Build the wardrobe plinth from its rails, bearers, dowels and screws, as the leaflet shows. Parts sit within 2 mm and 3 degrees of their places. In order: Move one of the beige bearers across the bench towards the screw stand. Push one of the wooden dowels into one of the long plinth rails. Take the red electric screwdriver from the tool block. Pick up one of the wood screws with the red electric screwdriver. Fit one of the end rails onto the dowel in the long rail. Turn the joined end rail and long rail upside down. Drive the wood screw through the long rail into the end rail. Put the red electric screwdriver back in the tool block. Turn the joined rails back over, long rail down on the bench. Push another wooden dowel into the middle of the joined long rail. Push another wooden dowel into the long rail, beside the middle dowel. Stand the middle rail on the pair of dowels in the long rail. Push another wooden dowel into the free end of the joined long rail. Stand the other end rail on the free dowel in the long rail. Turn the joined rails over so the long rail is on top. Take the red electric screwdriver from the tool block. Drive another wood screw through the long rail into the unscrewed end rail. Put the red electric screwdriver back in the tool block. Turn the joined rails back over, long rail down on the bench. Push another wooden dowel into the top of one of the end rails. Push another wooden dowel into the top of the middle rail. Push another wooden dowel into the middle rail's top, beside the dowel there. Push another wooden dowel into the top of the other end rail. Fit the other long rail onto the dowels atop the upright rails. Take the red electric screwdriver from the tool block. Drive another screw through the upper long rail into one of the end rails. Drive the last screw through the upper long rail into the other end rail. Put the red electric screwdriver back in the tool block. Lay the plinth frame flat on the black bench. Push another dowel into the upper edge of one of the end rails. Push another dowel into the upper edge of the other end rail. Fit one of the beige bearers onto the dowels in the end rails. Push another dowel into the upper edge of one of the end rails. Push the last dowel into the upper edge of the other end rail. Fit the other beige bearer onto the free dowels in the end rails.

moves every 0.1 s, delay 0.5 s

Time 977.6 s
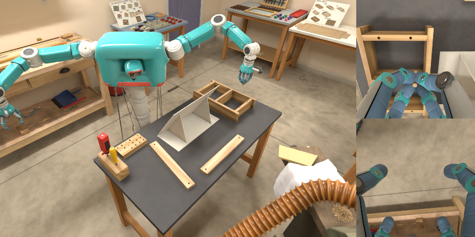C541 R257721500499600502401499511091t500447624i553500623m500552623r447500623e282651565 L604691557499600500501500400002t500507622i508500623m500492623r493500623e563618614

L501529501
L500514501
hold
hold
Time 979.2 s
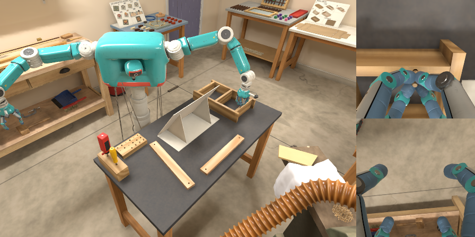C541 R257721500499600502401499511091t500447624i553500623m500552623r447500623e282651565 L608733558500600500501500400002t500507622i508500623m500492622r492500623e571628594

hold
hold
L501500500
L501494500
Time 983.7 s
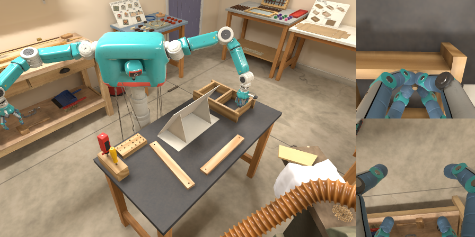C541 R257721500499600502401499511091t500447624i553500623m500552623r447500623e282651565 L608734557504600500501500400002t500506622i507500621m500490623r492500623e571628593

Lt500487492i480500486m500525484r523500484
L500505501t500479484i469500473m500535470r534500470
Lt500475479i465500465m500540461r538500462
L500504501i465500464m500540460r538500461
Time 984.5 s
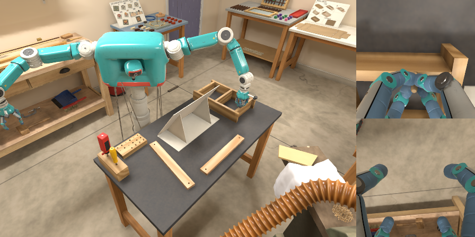C541 R256721500499600502401499511091t500447624i553500623m500552623r447500623e282651565 L608735557504600500501500400001t500504620i506500621m500490623r493500622e572629592

hold
L500502501
Lr536499463
L501501501
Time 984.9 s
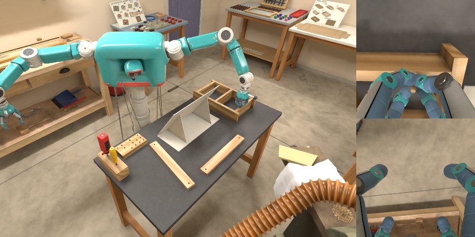C541 R256721500499600502401499511091t500447624i553500623m500552623r447500623e282651565 L608735557504600500501500400001t500504620i506500621m500489623r493500622e572629592

L500500500
hold
L499500500
L498499501
hold
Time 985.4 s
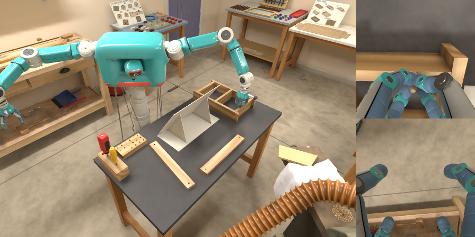C541 R257721500499600502401499511091t500447624i553500623m500552623r447500623e282651565 L608735557504600500501500400001t500504620i506500621m500489623r493500622e572629592

L500500501
L501501500i464499464r536499464
L501502500
hold
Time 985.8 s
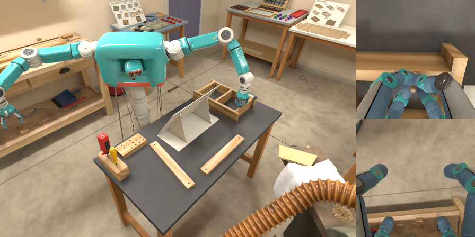C541 R257721500499600502401499511091t500447624i553500623m500552623r447500623e282651565 L607735557503600500501500400001t500504620i506500621m500489623r493500622e571628593

Li464499463m501540459r536499464
L500501501i464499463m501540459r536499464
L501500502t501477480i464499463m501540459r536499464
L502500501i464499463m501540459r536499464
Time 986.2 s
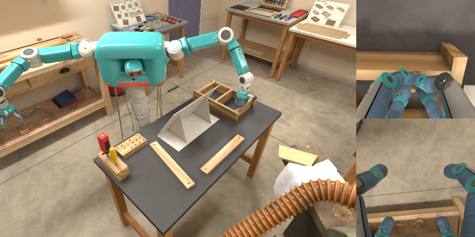C541 R257721500499600502401499511091t500447624i553500623m500552623r447500623e282651565 L607735557503600500501500400001t500504620i506500621m500489623r493500622e572628592

L503499501i464499463m501540459r536498464
Lt501477480i464498463m501540459r536498464
L501500500t501477480i464498463m501540459r536498464
L500501500t501477480i464498463m501540459r536498464
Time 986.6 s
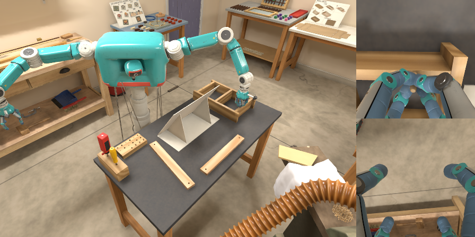C541 R257721500499600502401499511091t500447624i553500623m500552623r447500623e282651565 L607735557503600500501500400001t500504620i506500621m500489623r493500622e572628592

L499501500t501477480i464498463m501540459r536498464
L499502500i464498463m501540459r536498465
L500502500i464498463m501540459r535498465
L500500500t501477481i464498463m501540459r535498465
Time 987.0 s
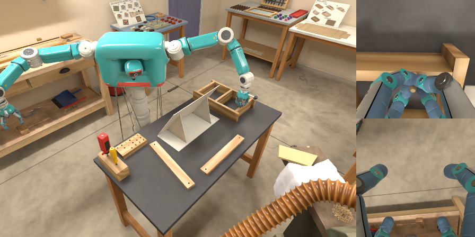C541 R257721500499600502401499511091t500447624i553500623m500552623r447500623e282651565 L608735558503600500501500400001t500504620i506500621m500489623r493500622e572628592

L500500498t501477481i464498463m501540459r535498465
Lt501477481i464498463m501540459r535498465
L499499498t501477481i464498463m501540459r535498465
L499499497t501477481i464498463m501540458r535498465
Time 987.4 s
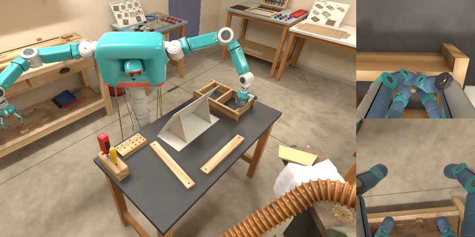C541 R257721500499600502401499511091t500447624i553500623m500552623r447500623e282651565 L608735558504600500501500400001t500504620i506500621m500489623r494500622e572629592

L499500498t501477481i464498463m501540458r535498465
L500501499t501477480i464498462m501540458r535498465
L500502501t501477481i464498462m501540458r535498465
Lt501477481i464498463m502540458r535498466
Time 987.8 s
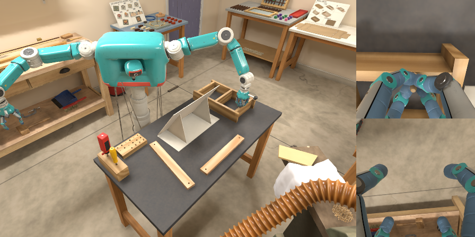C541 R257721500499600502401499511091t500447624i553500623m500552623r447500623e282651565 L608735557503600500501500400001t500504620i506500621m500489623r493500622e572629592

L500501502t501477481i464498463m502540458r535498466
Lt501477481i464498462m502540458r535498466
L498500501t501477481i464498462m502540458r535498466
Lt501477481i464498462m502541458r535497466
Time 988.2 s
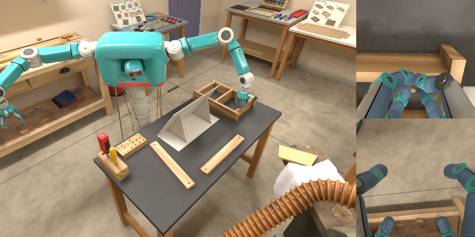C541 R257721500499600502401499511091t500447624i553500623m500552623r447500623e282651565 L608735557504600500501500400001t500504620i506500621m500489623r493500622e572629592

L499499502t501478481i464498462m502541457r535497466
L499499502t501478481i464498462m502541457r535497466
L499500501t501478481i464498462m502541457r535497466
L499501501t501478481i464498462m502541457r535497466
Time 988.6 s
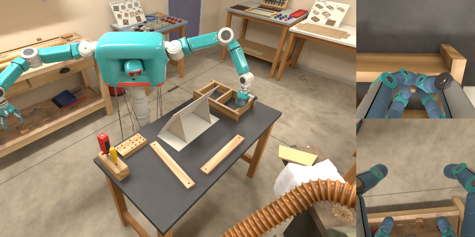C541 R257721500499600502401499511091t500447624i553500623m500552623r447500623e282651565 L608735557504600500501500400001t500504620i506500621m500489623r494500622e572629592

L500502501t501478482i464498462m502541457r535497466
L500502500t501478482i464498462m502541457r535497467
Lt501478482i464498462m502541457r535497467
L500501500t501478482i464498462m502541457r535497467
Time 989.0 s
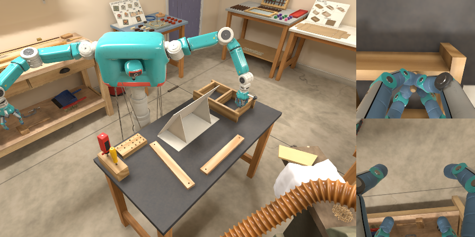C541 R257721500499600502401499511091t500447624i553500623m500552623r447500623e282651565 L607735557503600500501500400001t500504620i506500621m500490623r493500622e571628593

L499500501t501478482i464498462m502541457r535497467
Lt501478482i464498462m502541457r534497467
L499500502t501478482i464497462m502541457r534497467
L500499503t501478482i464497462m502541457r534497467
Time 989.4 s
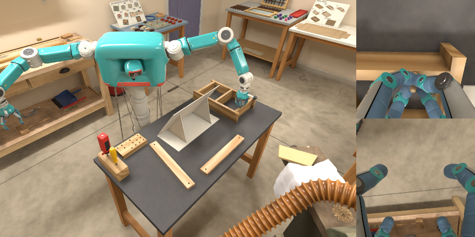C541 R257721500499600502401499511091t500447624i553500623m500552623r447500623e282651565 L607735557504600500501500400001t500504620i506500621m500490623r494500622e572628592

L500500502t501478482i464497461m502541456r534497467
L500501501t501478482i464497461m502541456r534497467
L500501500t501478483i464497462m502541457r534497468
L501502500t501478483i464497462m502541457r534497468
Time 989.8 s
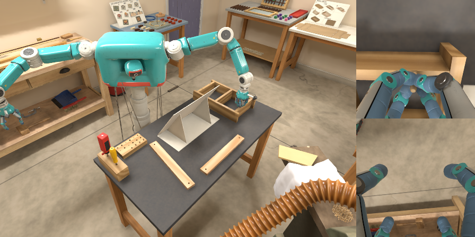C541 R257721500499600502401499511091t500447624i553500623m500552623r447500623e282651565 L607735557504600500501500400001t500504620i506500621m500490623r493500622e571628593

L500501500t501478482i464497461m502541456r534497467
L499501499t501478482i464497461m502541456r534497467
L500501499t501478482i464497461m502541456r534497467
L500501499t501478482i464497461m502541456r534497468
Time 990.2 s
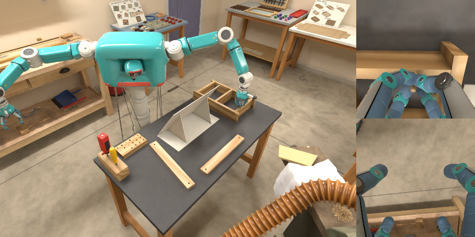C541 R257721500499600502401499511091t500447624i553500623m500552623r447500623e282651565 L607735558503600500501500400001t500504620i506500621m500490623r493500622e571628593

L500502499t501478482i464497461m502541456r534497468
L499502500t501478482i463497461m502541456r534497468
L499503500t501478482i463497461m502541456r534497468
Lt501478482i463497461m502541456r534497468
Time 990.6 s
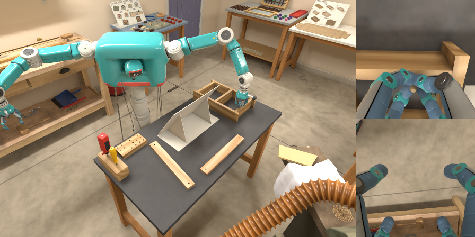C541 R257721500499600502401499511091t500447624i553500623m500552623r447500623e282651565 L607736558503600500501500400001t500504621i506500621m500490623r493500622e572628592

L500503500501500501500t501478483i463497461m502541457r534497469
L500504500t501478483i463497461m502541457r534497469
L499504501t501479483i464497460m502541456r534496468
L499504501501501501500t501479483i464497461m502541456r534496468
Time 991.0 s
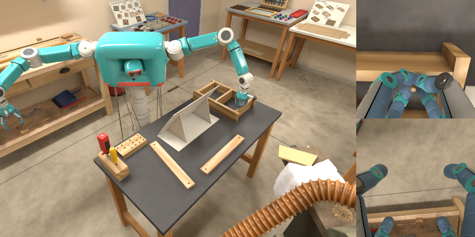C541 R257721500499600502401499511091t500447624i553500623m500552623r447500623e282651565 L607736558504600500501500400001t500504621i506500621m500490622r493500622e572629592

Lt501479483i464497461m502541456r534496468
L500505501501500501500t501479483i464497461m502541456r534496468
L500505501501500501500t501479483i464497461m502541456r534496469
L500504501501500501500t501479483i464497461m502541456r534496469
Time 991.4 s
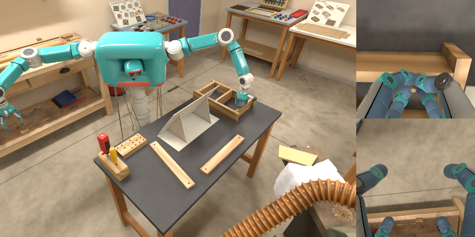C541 R257721500499600502401499511091t500447624i553500623m500552623r447500623e282651565 L607736558503600501501501400001t500504621i506500621m500490623r493500622e572629591

L500504501501500501500t501479483i464497461m502541456r534496469
L501500500500500500500t501479483i464497461m502541456r534496469
Lt502479483i464497461m502541456r534496469
Lt502479483i463497461m502541456r534496469
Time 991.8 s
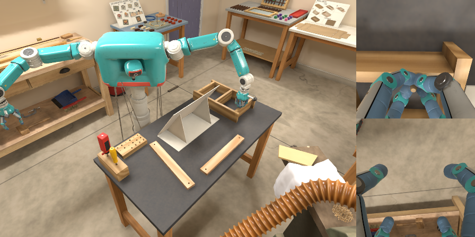C541 R256721500499600502401499511091t500447624i553500623m500552623r447500623e282651565 L607737558502600503501503400001t500504621i506500621m500490622r493500622e572630590

Lt502479483i464497460m502541456r534496469
Lt502479483i463497460m502541456r534496469
Lt501482486i466497467m502537464r530497474
L501497500t501492495i483498489m502519488r514498491
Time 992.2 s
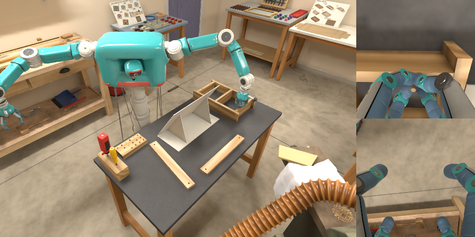C541 R257721500499600502401499511091t500447624i553500623m500552623r447500623e282651565 L607736558501600504501504400001t500504621i506500621m500490623r493500622e572630590

L501492501t500501500i500500501m500500501r499500500
L501488501t500501500i501500500m500498500r499500500
L500484501t500503499i503500499m500498499r498500499
L500485501t500502500
L500489500t500503501i503500500r498500500
L500494500t500504501i503500501r497500500
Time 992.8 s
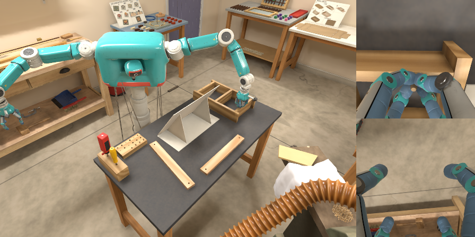C541 R257721500499600502401499511091t500447624i553500623m500552623r447500623e282651565 L607736558501600504501504400003t500505621i507500622m500488624r491500623e572629591

Lt500504501i503500501
Lt500504501m500500501r498500501
Li502500501
Lt500499501i499500501m500502501r501500501
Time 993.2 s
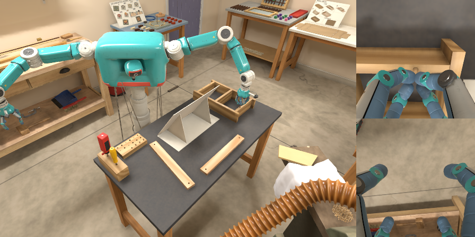C541 R257721500499600502401499511091t500447624i553500623m500552623r447500623e282651565 L608731558501600503501503400007t500508621i510500621m500487623r489500622e571627593

L500499501t500496501i496500501m500505500r505500500
L500500502499500500500i495500500m500506499
L500500503t500495500i494500500m500506500r506500500
L500500503499500501500t500494500i494500500m500506500r506500500
L500501503498500501500t500494500i494500500m500506500r506500500
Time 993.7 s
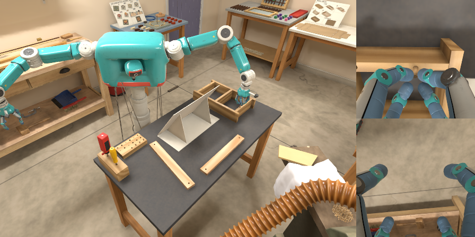C541 R257721500499600502401499511091t500447624i553500623m500552623r447500623e282651565 L608730558501600503501503400013t500513623i513500623m500487624r487500623e571627594

L500501503t500495497i492500496m500508496r508500496
L500500503499500500500t500493496i490500495m500510495r510500495
L500501502499500500500i490500495
L500504502t500493497
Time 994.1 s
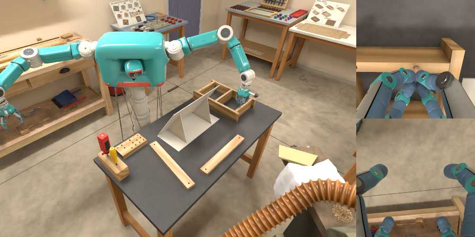C541 R257721500499600502401499511091t500447624i553500623m500552623r447500623e282651565 L607730558501600502501502400003t500508624i509500624m500492624r491500624e571627595

L500509501
L500512500
L500517501t500485491i476500485m500523485r523500485
L500519502t500486492i477500486m500522486r522500486
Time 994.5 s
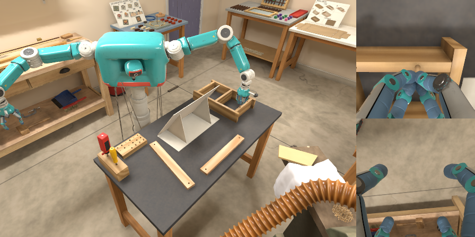C541 R257721500499600502401499511091t500447624i553500623m500552623r447500623e282651565 L608731559501600500501500400000t500507624i507500625m500493624r493500624e571627595

L500520503t500492496i484500491m500515492r516500492
L500519503t500494498i487500493m500512494r512500494
hold
Lr513500493
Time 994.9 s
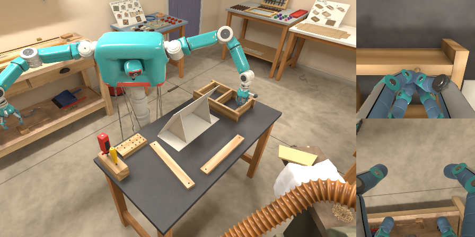C541 R256721500499600502401499511091t500447624i553500623m500552623r447500623e282651565 L608733559501600499501499400000t500504623i507500625m500493624r493500625e571627594

hold
hold
L500517503
L500518503
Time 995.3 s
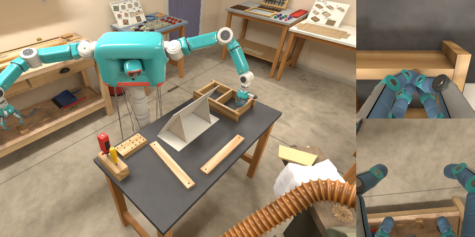C541 R256722500499600502401499511091t500447624i553500623m500552623r447500623e282651565 L608735559501600498501498400000t500503622i507500625m500494625r493500625e572629592

L500518503
L500518503
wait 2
L500506502t500495498i488500493m500511494r512500494
L499493500501501502500t500502500i495500496m500504496r505500496
L496478490498501502500t500508500i505500498m500494498r495500498
L491465479495501501500t500511499i509500498m500489499r491500498
L484465465491501502500r492500499
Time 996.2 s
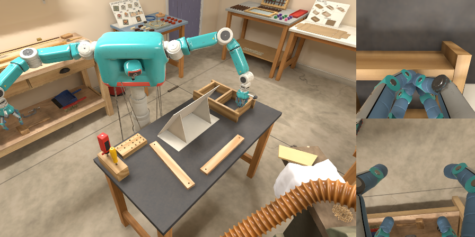C541 R256722500499600502401499511091t500447624i553500623m500552623r447500623e282651565 L608735559502600498501498400000t500503622i507500625m500494625r493500625e572629592

L482472452488502503500
L480476445486502503500
L478476444486502503500
L477476444485502503500
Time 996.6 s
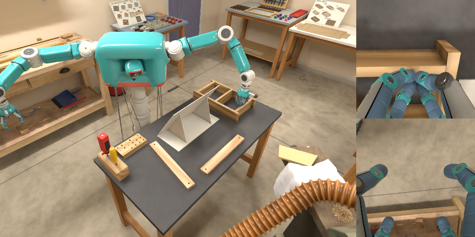C541 R257721500499600502401499511091t500447624i553500623m500552623r447500623e282651565 L606729556499600497500497400004t500509623i510500624m500492623r491500623e571627595

L477478444485502503500
L476479444486502503500
L475478444487501503500
L472478445487500503500
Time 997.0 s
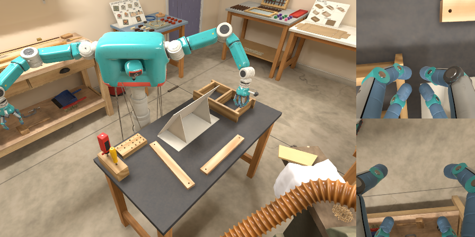C541 R257721500499600502401499511091t500447624i553500623m500552623r447500623e282651565 L597716531494597476497476403020t500517623i516500623m500483623r484500623e570624596

L471479446487499503500
L469480447487499504500
L468481448487498503500
L467481449488497503500e497501472
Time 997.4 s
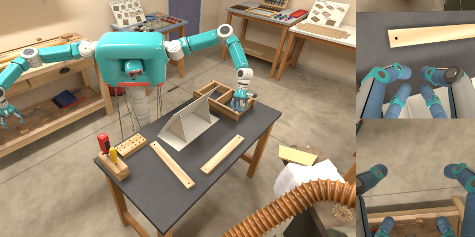C541 R257721500499600502401499511091t500447624i553500623m500552623r447500623e282651565 L587708509490591459496459409020t500517623i517500623m500483623r484500623e571626592

L464482449489497503500e495500468
L461482449489496503500
L459485453491494503500
L456485455493494503500
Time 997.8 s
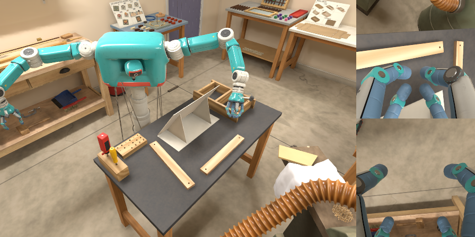C541 R257721500499600502401499511091t500447624i553500623m500552623r447500623e282651565 L572698482486579441501440420020t500517623i517500623m500483623r484500623e571629581

L453487458494493503500
L449491461496492503500
L445495466498492503500
L441500473501493503500
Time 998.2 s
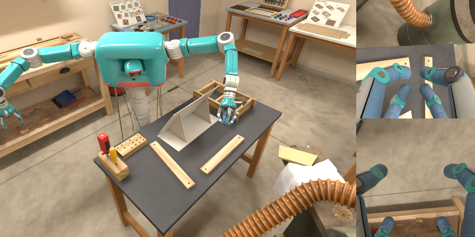C541 R257721500499600502401499511091t500447624i553500623m500552623r447500623e282651565 L555691460486569429509429430020t500517623i517500623m500483623r484500623e568629566

L439505480504493502500
L438510488507494502500e468503461
L437513495509495501500
L438516504512497500500
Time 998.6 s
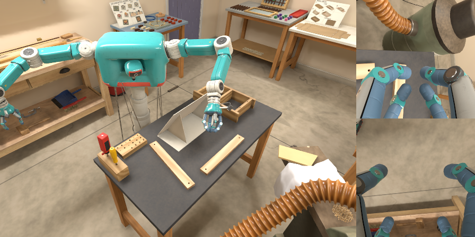C541 R257721500499600502401499511091t500447624i553500623m500552623r447500623e282651565 L532687443490564424518426435020t500517623i517500623m500483623r484500623e560629548

L439519511513499500500
L441520517514501499500e463502474
L442522522515502498500
L445523526515503498500
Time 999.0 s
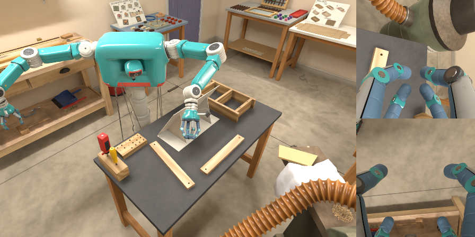C541 R257721500499600502401499511091t500447624i553500623m500552623r447500623e282651565 L505692437494572430526434430020t500517623i517500623m500483623r484500623e546631531

L448526529516504498500
L451527532516505498500
L453528536516506497500
L456529539516507497500
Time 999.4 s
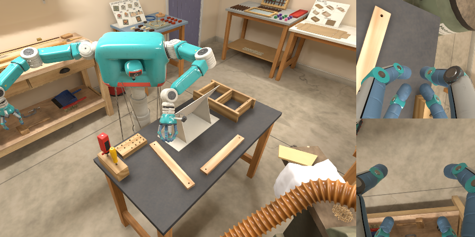C541 R257721500499600502401499511091t500447624i553500623m500552623r447500623e282651565 L480702444496585447524449417020t500517623i517500623m500483623r484500623e530632520

L459529540516508497500
L461529539516508497500
L464527536514507498500
L471520529511505498500
